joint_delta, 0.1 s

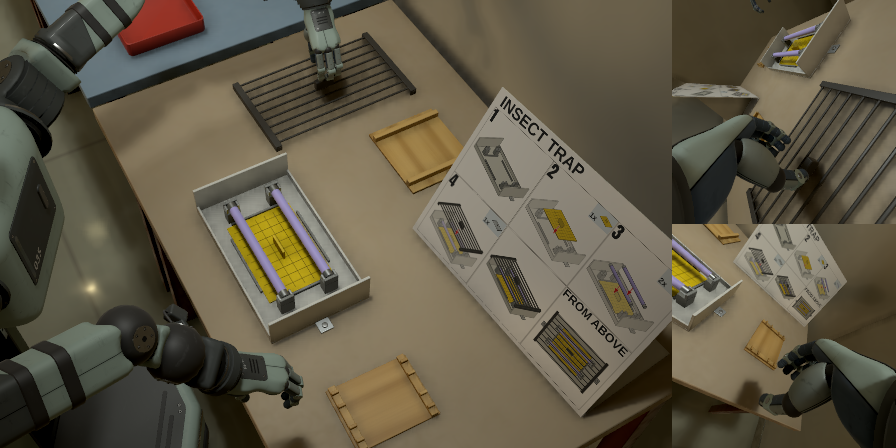R joints 157 47 33 126 44 -1 -33, 466 -223 152, -1 -1 -100, 97 23 -1, 40, tips 13 13 104, 17 66 105, 4 66 106, -11 66 102. L joints 119 50 19 47 17 -77 -120, 522 480 74, -1 0 -100, -36 93 0, 39, tips 13 -14 105, 18 -65 105, 3 -65 105, -11 -65 102. Torso joints 631. Base. Camera 564 -700 1204, 0 58 -81, 100 1 0

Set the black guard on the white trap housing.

R502501500501501499500499t500500500i500500500m500500500r500500500 L466490516451484476509499t500500500i500500500m500500500r500500500 B500500500
